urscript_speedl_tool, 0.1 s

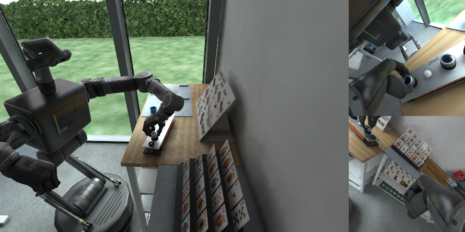R -400 488 350, 0 100 0, 100 0 0, 0, tips 21 44 80, 17 48 125, 6 43 74, -10 40 66, -22 39 59. L -114 565 701, 0 100 -1, 98 0 -18, 24, tips 15 -28 124, 23 -67 125, 6 -67 125, -10 -42 56, -22 -42 51. Base. Camera 654, -1 55 83, 100 3 0

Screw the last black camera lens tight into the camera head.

speedl(in_tool([0.000, 0.000, 0.000, 0.00, 0.00, 0.00]), a=5) # right
rq_move(255) # right
set_thumb([0.000, 0.000, 0.000]) # right
set_index([0.000, 0.000, 0.000]) # right
set_middle([0.000, 0.000, 0.000]) # right
set_ring([0.000, 0.000, 0.000]) # right
set_little([0.000, 0.000, 0.000]) # right
speedl(in_tool([0.000, 0.000, 0.000, -0.01, 0.03, -0.08]), a=5) # left
rq_move(231) # left
set_thumb([-0.004, 0.090, 0.040]) # left
set_index([0.005, -0.050, 0.015]) # left
set_middle([0.000, -0.041, 0.015]) # left
set_ring([0.000, 0.000, 0.000]) # left
set_little([0.000, 0.000, 0.000]) # left
set_base([0.000, 0.000, 0.00])
